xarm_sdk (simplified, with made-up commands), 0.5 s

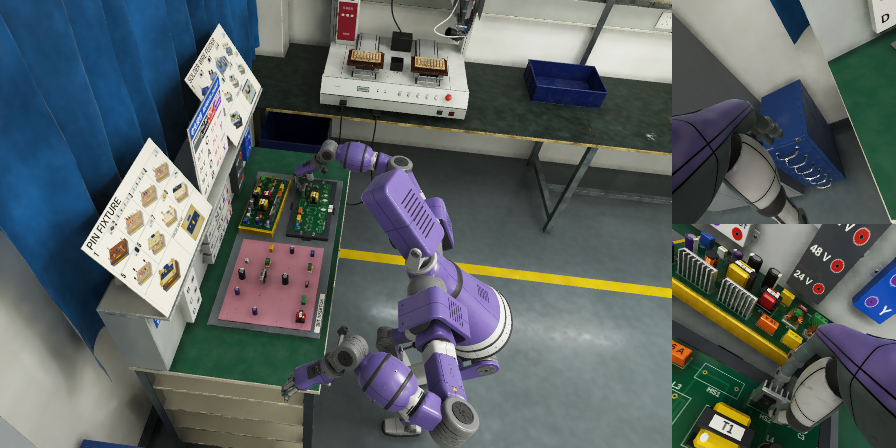R 536 -556 60, -5 3 -100, 100 -9 -5, 12, tips 15 31 124, 24 57 126, 7 59 125, -10 43 56. L 420 380 197, 0 0 -100, -97 -26 0, 96, tips 15 12 123, 21 -106 124, 4 -106 125, -13 -107 122. Base. Camera 373 950 1480, 1 -68 -73, -100 -7 6
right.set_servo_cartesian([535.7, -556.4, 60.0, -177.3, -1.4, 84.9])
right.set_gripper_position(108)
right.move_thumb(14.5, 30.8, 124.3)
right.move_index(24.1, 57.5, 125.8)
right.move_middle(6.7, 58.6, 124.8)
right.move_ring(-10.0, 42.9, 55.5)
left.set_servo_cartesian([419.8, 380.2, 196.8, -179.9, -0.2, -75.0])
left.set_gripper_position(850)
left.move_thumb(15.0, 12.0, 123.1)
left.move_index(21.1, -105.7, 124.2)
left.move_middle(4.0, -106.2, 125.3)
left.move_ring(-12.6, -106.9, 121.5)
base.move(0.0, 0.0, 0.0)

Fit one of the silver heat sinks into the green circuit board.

right.set_servo_cartesian([535.8, -556.3, 59.1, -177.3, -1.5, 85.0])
right.set_gripper_position(213)
right.move_thumb(14.3, 24.2, 124.3)
right.move_index(24.2, 66.0, 125.9)
right.move_middle(6.6, 66.0, 124.9)
right.move_ring(-10.0, 41.9, 57.5)
left.set_servo_cartesian([420.0, 380.1, 196.8, -179.9, -0.2, -75.0])
base.move(0.0, -0.2, 0.0)
